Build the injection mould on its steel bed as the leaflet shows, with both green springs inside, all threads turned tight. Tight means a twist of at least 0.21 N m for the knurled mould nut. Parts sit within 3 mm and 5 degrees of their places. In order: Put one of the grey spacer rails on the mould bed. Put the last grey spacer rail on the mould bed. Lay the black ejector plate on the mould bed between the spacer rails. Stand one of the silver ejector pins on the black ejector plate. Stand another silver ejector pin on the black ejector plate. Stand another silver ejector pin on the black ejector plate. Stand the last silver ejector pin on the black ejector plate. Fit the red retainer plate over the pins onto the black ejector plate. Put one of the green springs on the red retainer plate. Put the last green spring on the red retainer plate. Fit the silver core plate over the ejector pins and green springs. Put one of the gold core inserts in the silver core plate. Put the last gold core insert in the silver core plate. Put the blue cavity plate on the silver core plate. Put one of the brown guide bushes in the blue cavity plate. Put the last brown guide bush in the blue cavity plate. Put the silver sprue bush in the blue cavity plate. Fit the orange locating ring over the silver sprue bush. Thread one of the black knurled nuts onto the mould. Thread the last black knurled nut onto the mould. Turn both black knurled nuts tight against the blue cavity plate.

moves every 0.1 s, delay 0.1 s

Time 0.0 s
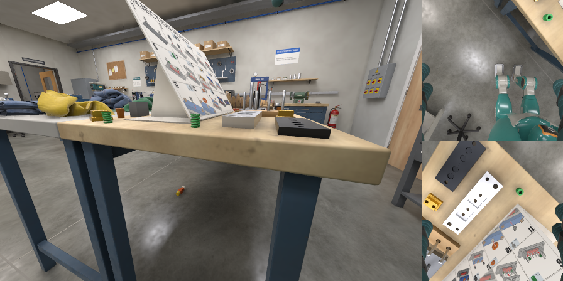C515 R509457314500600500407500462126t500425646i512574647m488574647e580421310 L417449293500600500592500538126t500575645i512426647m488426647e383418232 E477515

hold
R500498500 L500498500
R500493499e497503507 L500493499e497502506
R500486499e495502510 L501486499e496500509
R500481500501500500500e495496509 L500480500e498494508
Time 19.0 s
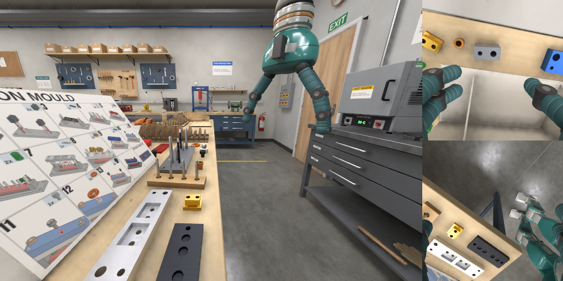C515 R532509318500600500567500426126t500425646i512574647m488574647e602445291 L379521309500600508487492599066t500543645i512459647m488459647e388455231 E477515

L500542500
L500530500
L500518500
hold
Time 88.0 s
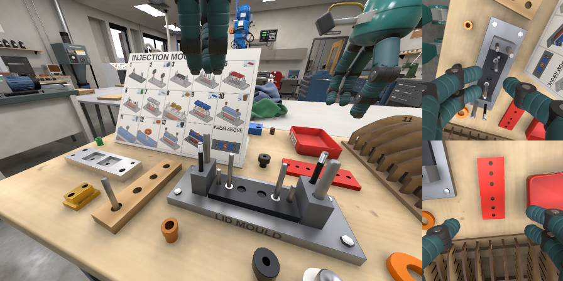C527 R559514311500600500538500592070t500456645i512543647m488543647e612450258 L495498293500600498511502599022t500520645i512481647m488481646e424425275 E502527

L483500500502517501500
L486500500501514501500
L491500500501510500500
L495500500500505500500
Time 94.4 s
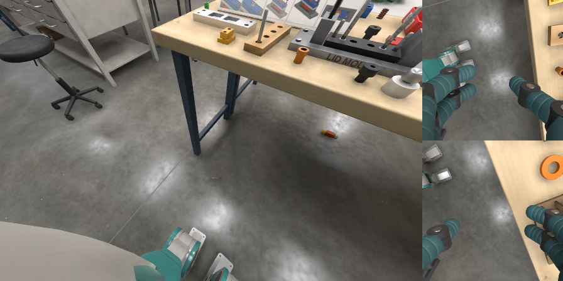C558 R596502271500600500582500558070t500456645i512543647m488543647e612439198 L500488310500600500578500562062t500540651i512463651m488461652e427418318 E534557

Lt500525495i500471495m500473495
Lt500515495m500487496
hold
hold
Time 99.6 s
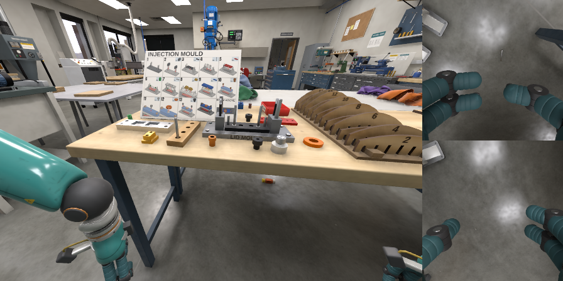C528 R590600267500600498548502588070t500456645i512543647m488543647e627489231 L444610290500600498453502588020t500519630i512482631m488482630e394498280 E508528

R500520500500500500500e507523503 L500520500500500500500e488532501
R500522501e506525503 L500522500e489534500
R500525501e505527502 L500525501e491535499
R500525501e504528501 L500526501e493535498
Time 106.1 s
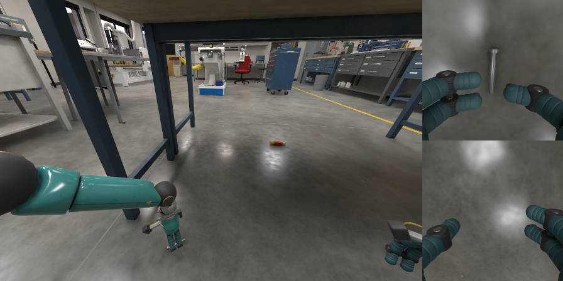C528 R590590272500600500548500588070t500456645i512543647m488543647e638483240 L463643322500600500452500588020t500519630i512482631m488482630e419537284 E508528

L498512499
L496524498
L496527498
L497524499500501500500
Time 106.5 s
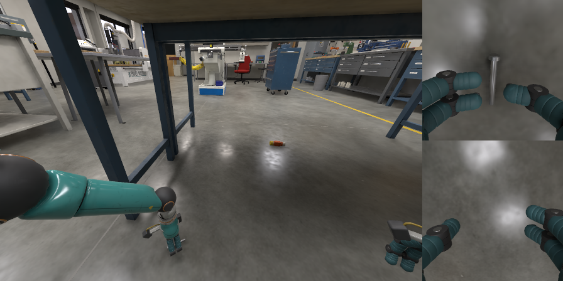C528 R591590272500600500548500588070t500456645i512543647m488543647e638483240 L462651321500600500452500588020t500519630i512482631m488482630e426539284 E508528

L499520500
L499514500
L500507500
hold
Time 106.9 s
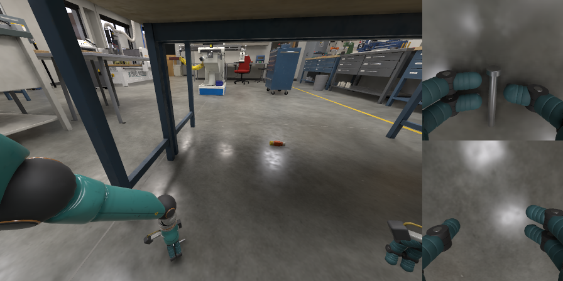C528 R590590272500600500548500588070t500456645i512543647m488543647e638483240 L462657321500600500453500588020t500519630i512482631m488482630e434540284 E508528

hold
Lt500496500i500505500m500504501
Lt500495500
Lt500495500i500505500m500505500
Lt500496500i500505500m500505500
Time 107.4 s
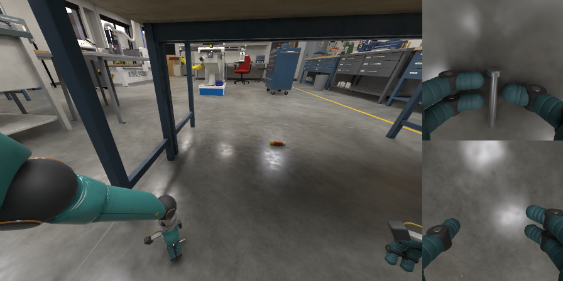C528 R590590272500600500548500588070t500456645i512543647m488543647e638483240 L462657321500600500453500588013t500516630i512485631m488485631e434540284 E508528

Lt500497500i500505500m500505500
Lt500497500i500505500m500505500
Lt500496500i500505500m500505500
Lt500501500i500500499m500505500
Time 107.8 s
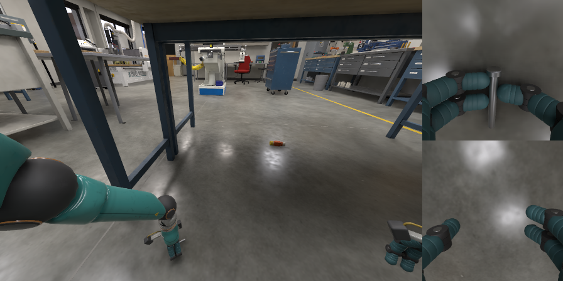C528 R590590272500600500548500588070t500456645i512543647m488543647e638483240 L462657321500600500453500588005t500512630i512490631m488490631e434540284 E508528

Lt500499499i500501499m500501499
Lt500498497i500503498m500502498
Lt500496497
Lt500496498i500504499m500503499
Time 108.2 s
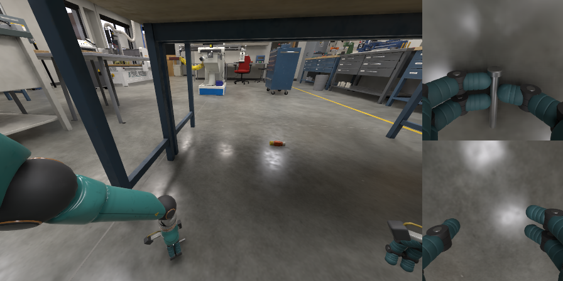C528 R590590272500600500548500588070t500456645i512543647m488543647e638483240 L462657321500600500453500588004t500512629i512491630m488491630e434540284 E508528

hold
Lm500503499
hold
hold
L500497500
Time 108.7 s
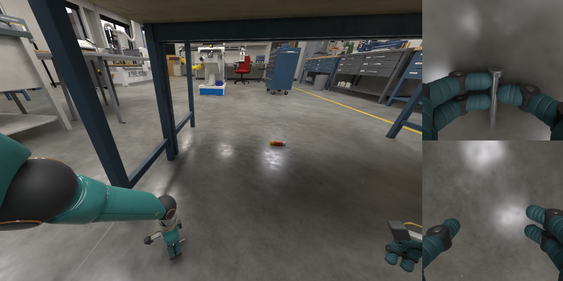C528 R590590272500600500548500588070t500456645i512543647m488543647e638483240 L462657321500600500453500588004t500512629i512491631m488491631e434540284 E508528

L500493500
L499491500
L500490500
L500485500
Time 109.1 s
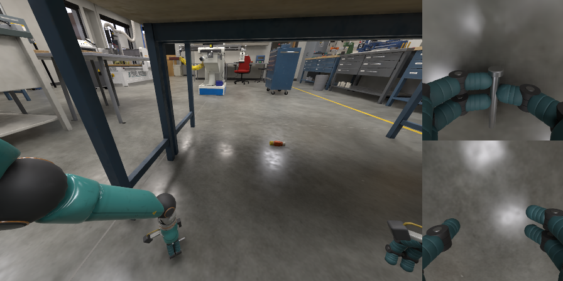C528 R590590272500600500548500588070t500456645i512543647m488543647e638483239 L462654321500600500453500588004t500512629i512492631m488491631e429539284 E508528

L500478499
L497467495e463490500
L495459490
L491455483
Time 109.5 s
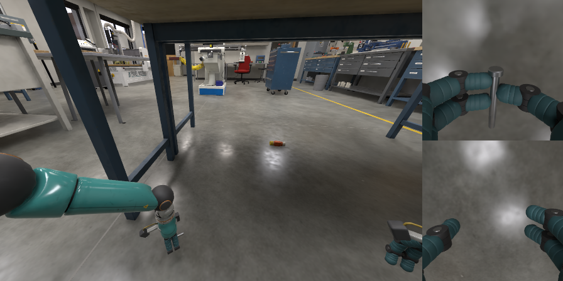C528 R591590272500600500548500588070t500456645i512543647m488543647e638483239 L461640318500600500453500588004t500512629i512492631m488491631e414536283 E508528

L489453480
L487453477
L486453476
L486453476
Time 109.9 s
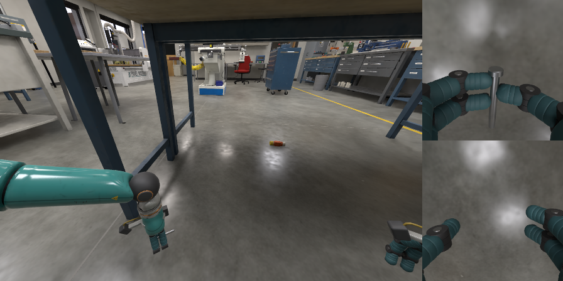C528 R591590272500600500548500588070t500456645i512543647m488543647e638483239 L455619309500600500453500588004t500512629i512492631m488491631e395528278 E508528

L487453475e467475494
L487453476e470474495
L487457477e474475495
L490465482e480479496
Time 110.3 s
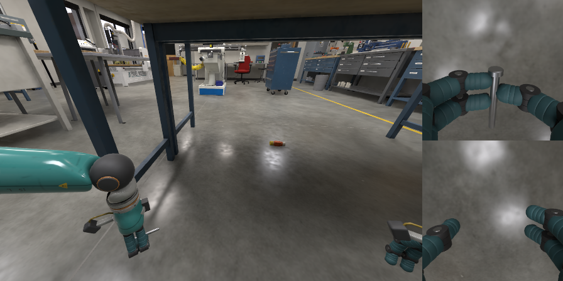C528 R590590272500600500548500588070t500456645i512543647m488543647e638483239 L449599299500600500453500588004t500512629i512492631m488491631e382517276 E508528

L493475487e487485498
L496487493
hold
hold
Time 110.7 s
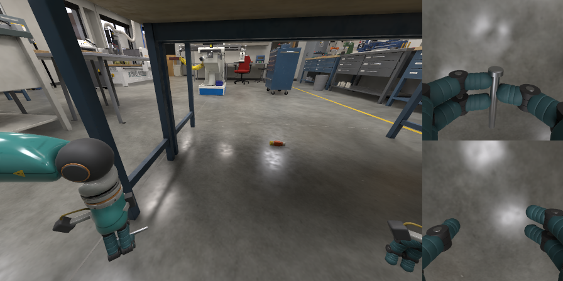C528 R590590272500600500548500588070t500456645i512543647m488543647e638483239 L447592295500600500453500588004t500512629i512492631m488491631e379512275 E508528

hold
hold
R500498500 L500498500
R500495500e500497497 L500495500e501498494
R500491501e499494495 L500491500e501496491
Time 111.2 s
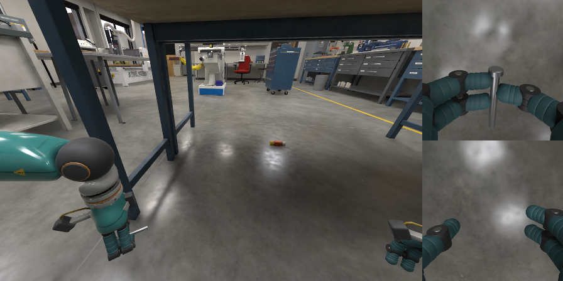C528 R590589272500600500548500588070t500456645i512543647m488543647e638483239 L447592295500600500453500588004t500512629i512492631m488491631e379513274 E508528

R500488500e499491494 L500488500e502493490
R500486500501500500500e499488494 L501486500e502490491
R500482500e498485494 L500482500e502485491
R500479501e498483494 L500479501501500500500e502482491
